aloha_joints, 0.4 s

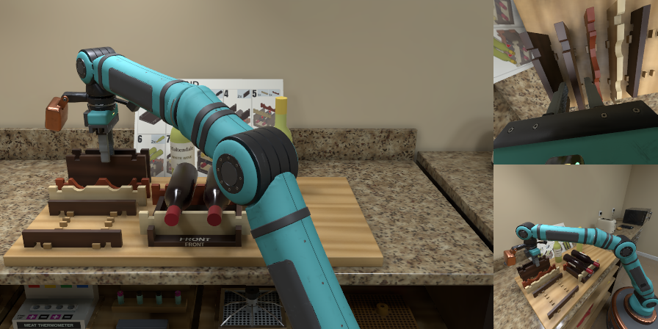R joints -32 29 55 0 96 -47, 799 461 1012, 0 0 -100, -98 18 0, 32. Camera -464 342 1450, 92 -17 -36, -19 -98 0
[-0.559, 0.502, 0.966, -0.001, 1.671, -0.829, 0.30]

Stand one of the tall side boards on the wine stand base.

[-0.559, 0.491, 1.038, -0.002, 1.611, -0.820, 0.00]
